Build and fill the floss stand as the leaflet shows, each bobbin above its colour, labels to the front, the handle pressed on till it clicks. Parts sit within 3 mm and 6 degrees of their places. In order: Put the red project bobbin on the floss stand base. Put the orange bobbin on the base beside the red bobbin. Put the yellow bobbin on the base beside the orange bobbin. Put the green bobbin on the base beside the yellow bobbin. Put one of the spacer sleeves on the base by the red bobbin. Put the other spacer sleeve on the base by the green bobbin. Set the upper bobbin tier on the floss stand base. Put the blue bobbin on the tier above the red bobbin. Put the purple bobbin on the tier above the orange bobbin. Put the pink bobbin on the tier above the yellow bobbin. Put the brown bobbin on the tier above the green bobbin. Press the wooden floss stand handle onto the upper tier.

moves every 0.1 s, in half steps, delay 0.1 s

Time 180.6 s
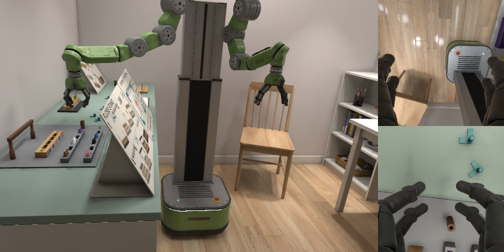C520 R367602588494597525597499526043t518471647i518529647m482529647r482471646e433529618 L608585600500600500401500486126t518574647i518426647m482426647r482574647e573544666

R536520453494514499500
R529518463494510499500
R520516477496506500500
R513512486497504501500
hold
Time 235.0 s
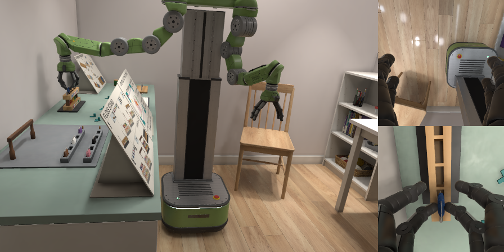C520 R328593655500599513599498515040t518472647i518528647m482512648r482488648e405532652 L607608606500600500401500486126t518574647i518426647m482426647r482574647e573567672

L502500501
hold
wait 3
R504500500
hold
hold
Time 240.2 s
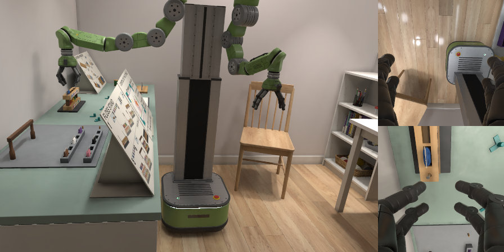C520 R338585634501600501599499515041t518472647i518528647m482528646r482472647e414527647 L607593606500600500401500486126t518574647i518426647m482426647r482574647e573552672

R552518407
R549518408
R549520408
R549520408
R552522407
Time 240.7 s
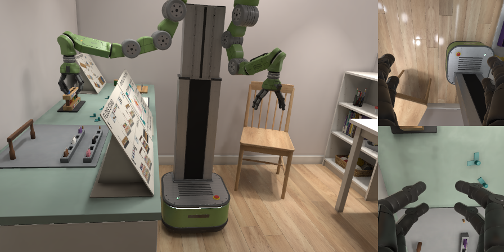C520 R352591609501600501599499515041t518472647i518528647m482528646r482472647e423534636 L607593606500600500401500486126t518574647i518426647m482426647r482574647e573552672

R552522407497500501500
R549520408
R551520409
R550522411
R548522410
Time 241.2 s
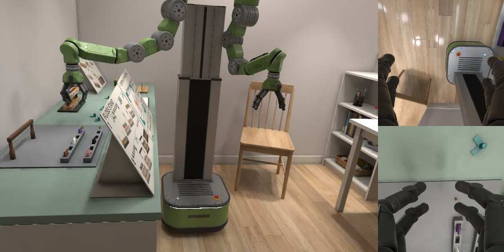C520 R365597584500600501599500515041t518472647i518528647m482528646r482472647e429537626 L607593606500600500401500486126t518574647i518426647m482426647r482574647e573552672

R548524410
R547524412
R546522420
R538520430
R532518444
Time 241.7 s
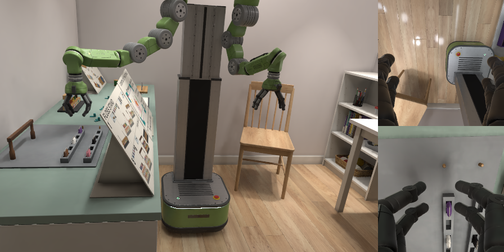C520 R377604561500600501599499515041t518472647i518528647m482528646r482472647e432535614 L607593606500600500401500486126t518574647i518426647m482426647r482574647e573552672

R526516455
R519514469
R513512482
R506504492
R503500499
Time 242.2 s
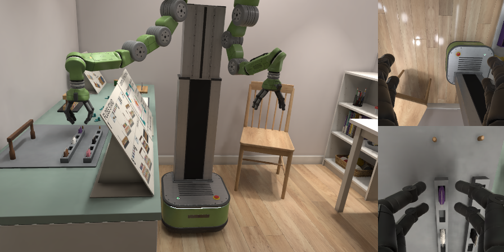C520 R381608553500600500599500515041t518472647i518528647m482528646r482472647e432533609 L607593606500600500401500486126t518574647i518426647m482426647r482574647e573552672

R502498501499500502500
hold
R501498503
R500510504
R502524505
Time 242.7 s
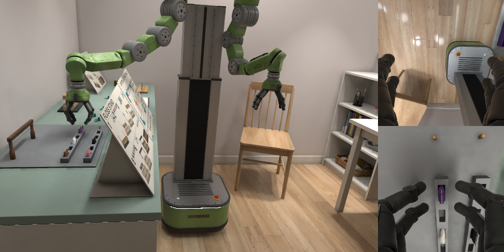C520 R381609553500600500599500515041t518472647i518528647m482528646r482472647e432533609 L607593606500600500401500486126t518574647i518426647m482426647r482574647e573552672

R503528504
R503524504
R503520504
R501514503
R501506503
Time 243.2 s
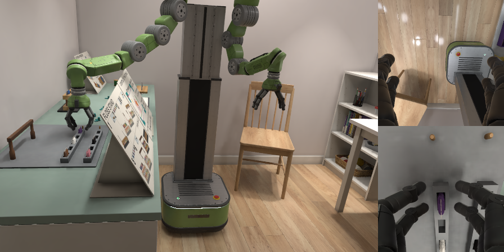C520 R381616553500600500599500515041t518472647i518528647m482528646r482472647e432533608 L607593606500600500401500486126t518574647i518426647m482426647r482574647e573552672

hold
hold
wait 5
Rm500491502r500509502
Rm500489501r500512500
Rm500488500r500513499
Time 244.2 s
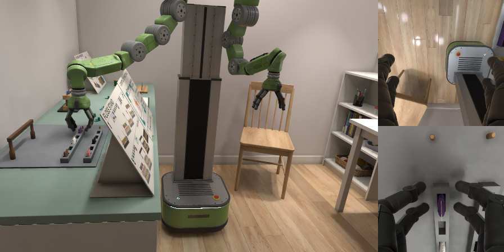C520 R381616553500600500599500515041t518472647i518528647m482523648r482478648e432533608 L607593606500600500401500486126t518574647i518426647m482426647r482574647e573552672

Rm500486498r500515497
Rm500486497r500514497
Rm500488497
Rm500485495r500512496
Rm500485494r500515494
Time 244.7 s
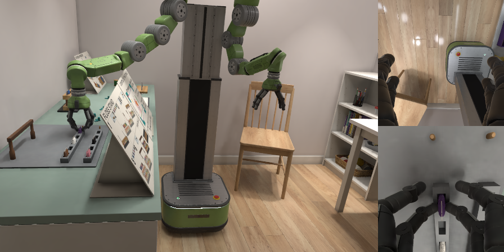C520 R381616553500600500599500515041t518472647i518528647m482512647r482488647e432533608 L607593606500600500401500486126t518574647i518426647m482426647r482574647e573552672

hold
Rm500486495
hold
hold
R501488503
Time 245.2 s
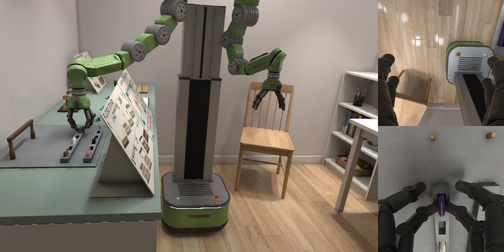C520 R381616553500600500599500515041t518472647i518528647m482512647r482489647e432533608 L607593606500600500401500486126t518574647i518426647m482426647r482574647e573552672

R501478503
R503468504
R504458502
R504456502
R501460503
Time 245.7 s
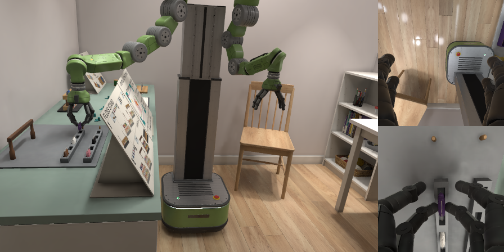C520 R381608553499600500599501515041t518472647i518528647m482512648r482489647e433534610 L607593606500600500401500486126t518574647i518426647m482426647r482574647e573552672

R501474503
hold
hold
hold
R496488513
